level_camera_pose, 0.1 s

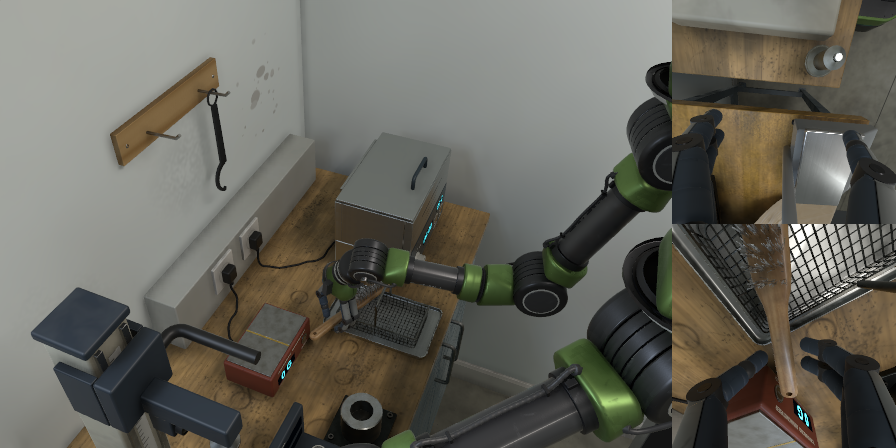R -3 1111 926, -11 99 -9, 67 0 -75, 35, tips 0 -26 145, 12 26 147, -12 26 147. L -233 961 166, 0 100 0, 92 0 -40, 126, tips 0 75 145, 12 -74 147, -12 -74 147. Camera 1166, 0 66 75, 100 0 0
R499778482489599491567500425035t500500500i500500500m500500500 L442740292500600500592500460126t500500500i500500500m500500500

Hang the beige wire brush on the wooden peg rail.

R500778482486598488567500426035
